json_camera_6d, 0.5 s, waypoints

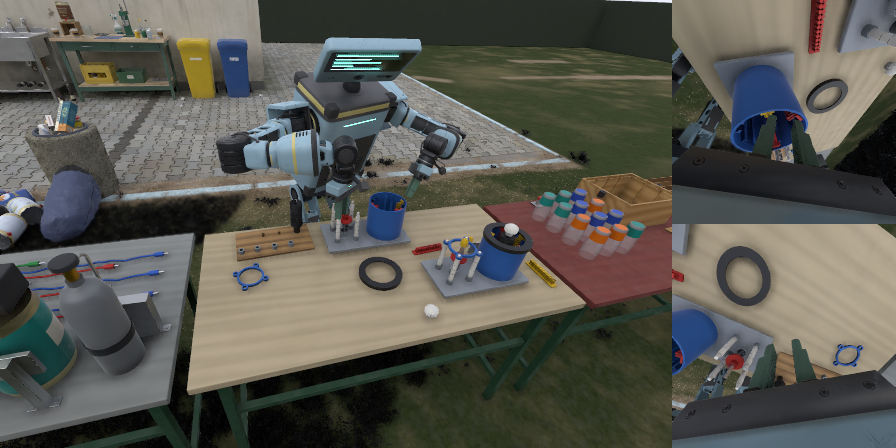R 17 -35 996, -4 81 59, -59 46 -66, 23. L 290 -121 1242, -42 87 26, 1 29 -96, 23. Base. Camera 833, 4 -80 -59
{"right": {"position": [0.017, -0.035, 0.996], "rotation": [0.804, 0.377, -0.459, -0.593, 0.457, -0.663], "gripper": 0.023}, "left": {"position": [0.290, -0.121, 1.242], "rotation": [0.909, 0.396, 0.131, 0.010, 0.292, -0.956], "gripper": 0.023}, "base": [0.000, 0.000, 0.000]}

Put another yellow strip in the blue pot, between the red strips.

{"right": {"position": [0.017, -0.035, 0.996], "rotation": [0.804, 0.376, -0.460, -0.593, 0.457, -0.664], "gripper": 0.023}, "left": {"position": [0.427, -0.101, 1.275], "rotation": [0.907, 0.228, -0.353, -0.362, -0.003, -0.932], "gripper": 0.023}, "base": [0.000, 0.000, 0.000]}
